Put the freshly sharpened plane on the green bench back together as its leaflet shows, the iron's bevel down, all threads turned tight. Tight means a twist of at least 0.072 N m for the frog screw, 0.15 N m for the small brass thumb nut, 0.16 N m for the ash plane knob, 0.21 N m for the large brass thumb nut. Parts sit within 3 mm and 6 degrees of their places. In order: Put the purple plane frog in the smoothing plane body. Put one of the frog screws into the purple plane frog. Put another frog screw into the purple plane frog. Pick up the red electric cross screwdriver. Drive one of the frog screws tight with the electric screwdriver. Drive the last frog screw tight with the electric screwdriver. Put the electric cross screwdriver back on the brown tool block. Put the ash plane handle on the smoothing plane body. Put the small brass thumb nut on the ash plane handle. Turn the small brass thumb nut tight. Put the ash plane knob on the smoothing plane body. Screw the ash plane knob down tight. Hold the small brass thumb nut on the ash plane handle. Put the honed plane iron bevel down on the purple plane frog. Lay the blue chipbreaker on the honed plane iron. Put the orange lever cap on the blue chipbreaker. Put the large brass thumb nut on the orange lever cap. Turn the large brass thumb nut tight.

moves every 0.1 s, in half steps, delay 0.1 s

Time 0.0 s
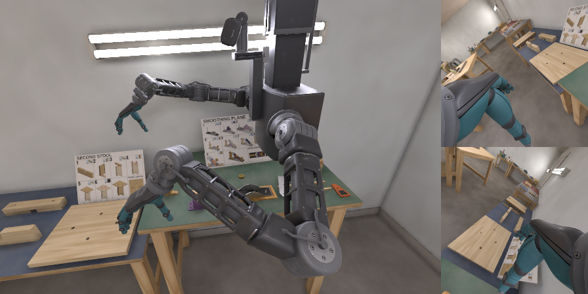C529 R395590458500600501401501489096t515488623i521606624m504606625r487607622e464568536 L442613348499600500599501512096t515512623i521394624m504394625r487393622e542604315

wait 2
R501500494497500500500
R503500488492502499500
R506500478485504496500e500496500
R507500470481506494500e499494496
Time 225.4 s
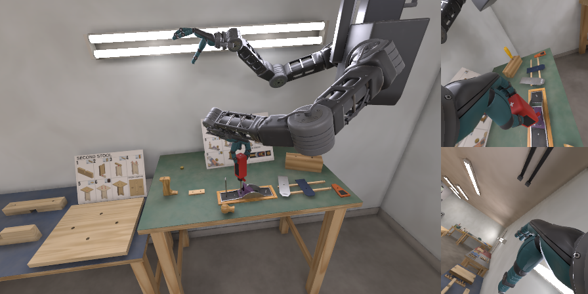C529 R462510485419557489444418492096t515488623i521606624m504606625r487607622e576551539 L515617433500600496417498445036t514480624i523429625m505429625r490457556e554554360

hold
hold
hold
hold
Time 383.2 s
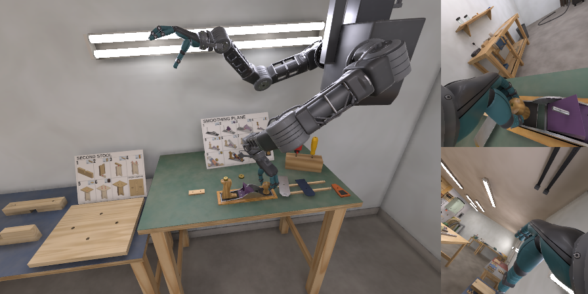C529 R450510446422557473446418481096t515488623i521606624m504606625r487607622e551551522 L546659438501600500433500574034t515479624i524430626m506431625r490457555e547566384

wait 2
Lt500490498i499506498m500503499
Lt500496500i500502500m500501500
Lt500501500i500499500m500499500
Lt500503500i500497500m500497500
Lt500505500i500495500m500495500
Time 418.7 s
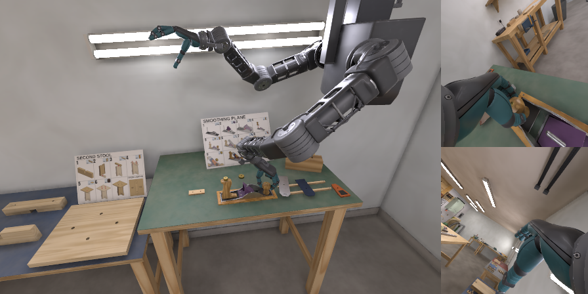C529 R450510446422557473446418481096t515488623i521606624m504606625r487607622e551551522 L546660438500600500409501541036t521479624i522427625m506430625r490457556e552571379

Lt495504500i501499500m500495500r500503507
Lt496500500m500499500r500502506
L500500500500504500500r500500504e494494502
L500500500500506500500r500500503
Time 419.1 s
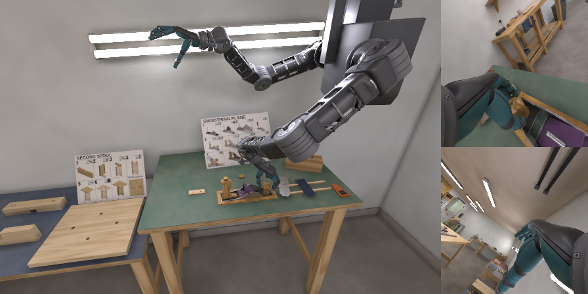C529 R450510446422557473446418481096t515488623i521606624m504606625r487607622e551551522 L546660438500600500409500541047t516484624i523423625m506423625r490460563e552571378

L500500500500506500500
L502500499500504500500
hold
hold
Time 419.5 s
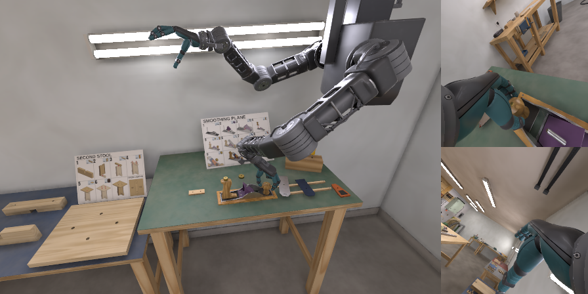C529 R450510446422557473446418481096t515488623i521606624m504606625r487607622e551551522 L546660438500600500410500544045t516483624i523423625m506423625r490460566e551570379

Lt499494500i500506500m500505501
Lt499488500i500512500m500511501
Lt500488500i500512500m500512500
Lt500502500i500507500m500512500
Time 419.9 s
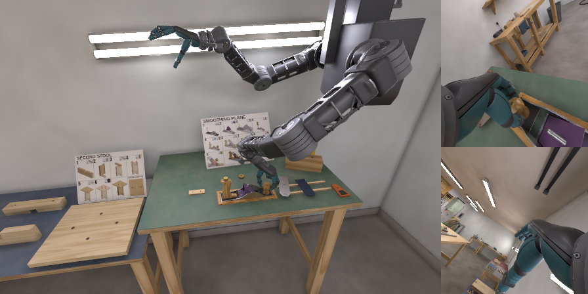C529 R450510446422557473446418481096t515488623i521606624m504606625r487607622e551551522 L546660438500600500410500545034t515479625i524429626m506430626r490460566e551570379

Lt501485496i499507498m500506497r500500499
L498500501t503468489i498513495m500511493r500500497
L497500502t505456482i497518493m500515491
Lt504465487i498516494m500514493r500500497
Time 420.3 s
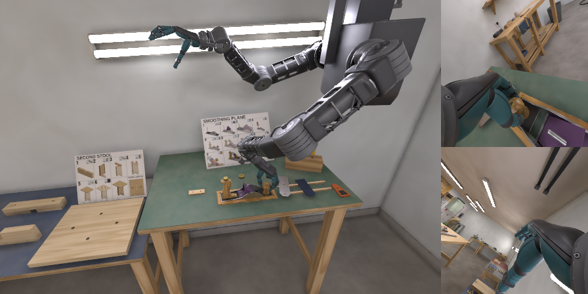C529 R450510446422557473446418481096t515488623i521606624m504606625r487607622e551551522 L546660438500600500410500544031t515477624i524431625m506432625r490460564e551570379

Li498517495m500515494r500500497
hold
L500496500500502500500t503465487i497518495r500499497
L502496499500514500500t503465486m499516493r500499497
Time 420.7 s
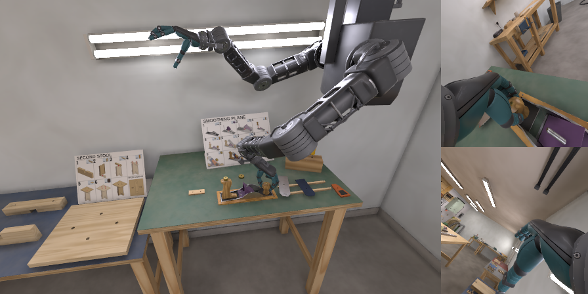C529 R450510446422557473446418481096t515488623i521606624m504606625r487607622e551551522 L546661438500600500410500544030t516476624i525431625m506432625r490460561e551570379

L502498499500528500500t503462485i496520494m499517493
L502498499500536500500t503462484m500517492r500499498
L502498499500538500500t501462484r500499498
L500498497502538499500t499462484i498521493m500516493
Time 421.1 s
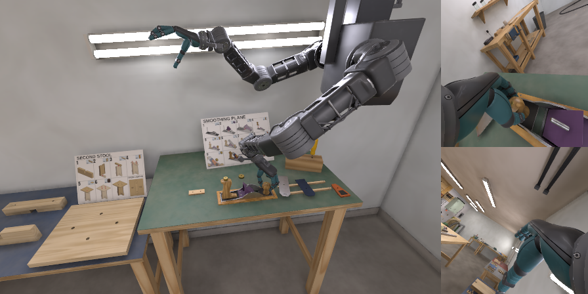C529 R450510446422557473446418481096t515488623i521606624m504606625r487607622e551551522 L547660439500600500420500560030t520476624i523430625m506433625r490458557e550570382

L499498496500536500500
L499498496500524500500t494462484r500499499
hold
Lt491463484
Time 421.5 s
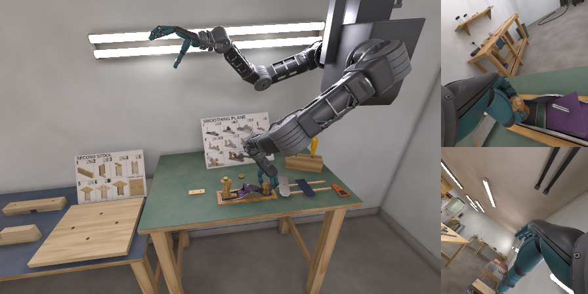C529 R450510446422557473446418481096t515488623i521606624m504606625r487607622e551551522 L547660439500600500433500574029t523475624i523430625m504434624r490457556e549569384

hold
Lt490463484i499521493
Lt495481494i500511497m501508497
Lt501500500i499500500m500501500
Lt500502500i499497500m500498500
Lt500503500i499495500m500496500
Lt497506500i500492500m500491500r500501503
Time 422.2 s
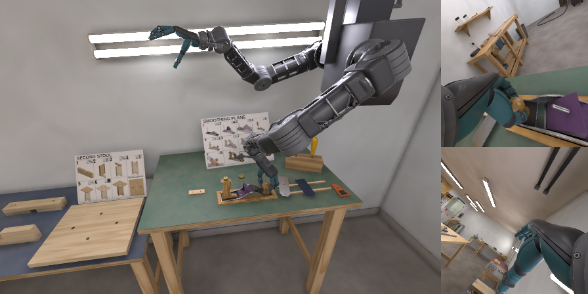C529 R450510446422557473446418481096t515488623i521606624m504606625r487607622e551551522 L547660438500600500433500574033t524478624i523429625m504432625r490457555e549569384

Lt493506500i500495500m501492500r500502506
Lt493504500i501498500m502495500r500502507
Lt495501500r500501506
Lt498499500r500501504
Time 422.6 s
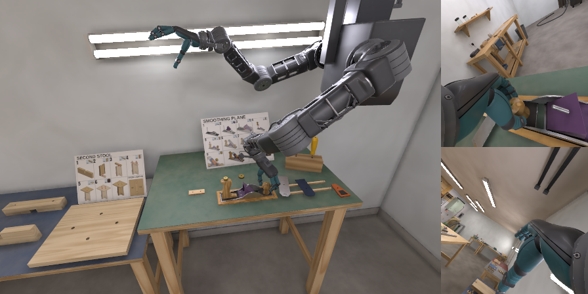C529 R450510446422557473446418481096t515488623i521606624m504606625r487607622e551551522 L547660438500600500434500575046t518484624i523423625m505424625r490459561e549569384

Lt499499500r500500503
Lt499499500
hold
hold
L500484500
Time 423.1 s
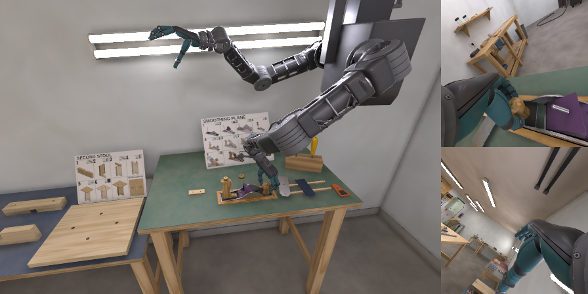C529 R450510446422557473446418481096t515488623i521606624m504606625r487607622e551551522 L547660438500600500434500575045t515483624i524423625m506423625r490460566e549569384

L500466500
L498456501
L500460500
L500476500
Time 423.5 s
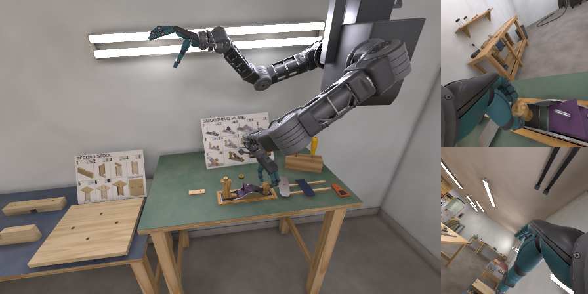C529 R450510446422557473446418481096t515488623i521606624m504606625r487607622e551551522 L546654438500600500434500575045t515483624i524423625m506423625r490460566e548567382

L499490498
hold
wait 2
Lt500501500i500499500
Lt499507502i498492502m499511495
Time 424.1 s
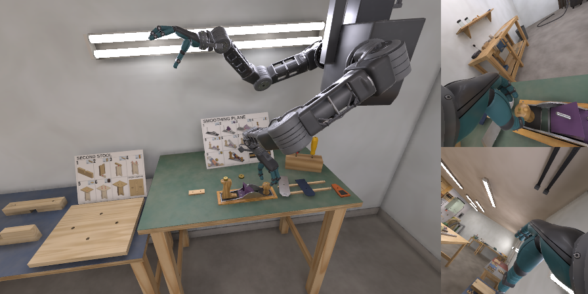C529 R450510446422557473446418481096t515488623i521606624m504606625r487607622e551551522 L546652438500600500433500575045t515483624i524423625m506423625r490460566e548566381

Lt499517501i495481501m499525480
Lt500523499i495477498m500530461
Lt501521497i494482496m501518463
Lm501507476
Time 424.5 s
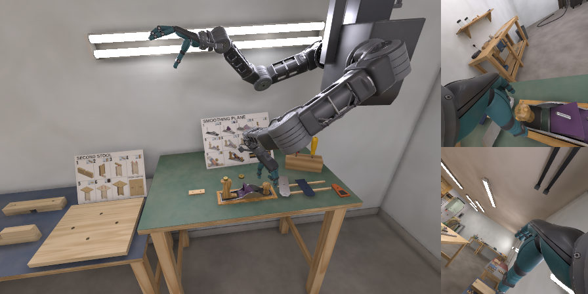C529 R450510446422557473446418481096t515488623i521606624m504606625r487607622e551551522 L546652438500600500433500575061t515503625i519401625m505454593r490460566e548566381

Lm501501489
Lt500502500i499499500m500501494
hold
hold
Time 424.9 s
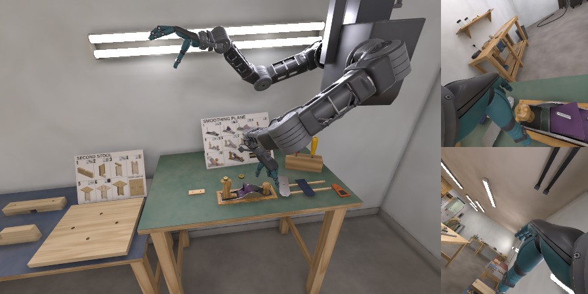C529 R450510446422557473446418481096t515488623i521606624m504606625r487607622e551551522 L546652438500600500433500575072t515513623i515394623m506456575r490460566e548566381

hold
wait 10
L487474500494504509500t500491502i500508502e488480504
L474454499488508521500t500484502i500518502e480466507
L456458498482514533500t500485501
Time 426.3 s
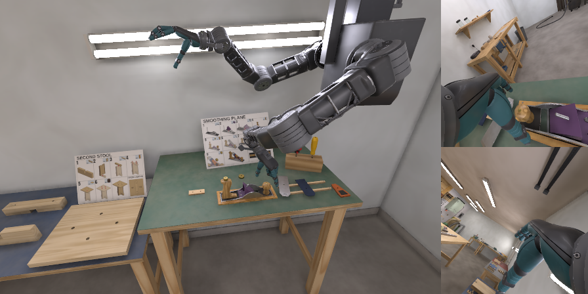C529 R450510446422557473446418481096t515488623i521606624m504606625r487607622e551551522 L545648438496600497435499576064t515507624i515400625m506457575r490460566e547565381

L449484496476516541500t500490500i500511500
L442496496475516546500t500491500i500510500e475472554
L439498496473516548500t500489500i500511500e476468561
L435498494473518548500t500490500i500511500
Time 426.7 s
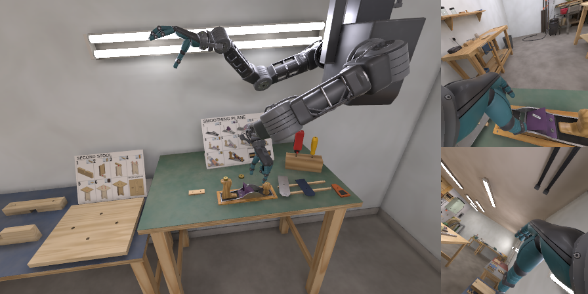C529 R450510446422557473446418481096t515488623i521606624m504606625r487607622e551551522 L533644437467593485444494583039t515491625i515418626m506457575r490460566e543559388

L440502493472518546500t500492500
L440502493475518546500t500492500i500506500e504512545
L438502491473518548500t500498499i500506499m500500499
L438502491473518548500t501485496i502519495m500500497r500500498
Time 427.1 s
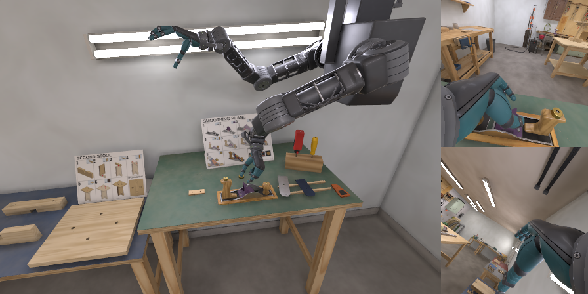C529 R450510446422557473446418481096t515488623i521606624m504606625r487607622e551551522 L519643436436573475457493590023t515480625i515428626m506457575r490460566e541557399

L437502493473518548500t500495499i500505499m500499500r501500500
L438502491475518544500t501486497i501511497m500500499r500500498
L444502492477516540500t499504502i498490503m500500502r500500501e519530536
L464502495486510528500i499491502e518528517
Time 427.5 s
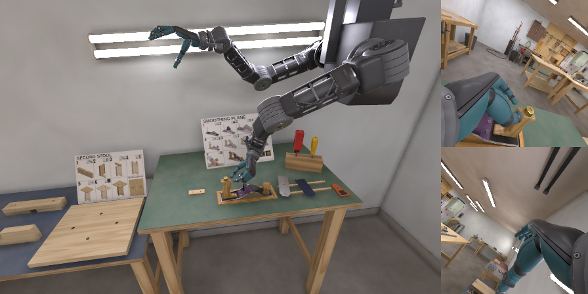C529 R450510446422557473446418481096t515488623i521606624m504606625r487607622e551551522 L506642434414544474470498595005t516469622i516440623m506457573r490459564e543560408

L481502494494506515500t499509502e511522502
hold
L499500498498500501500t500501500
hold
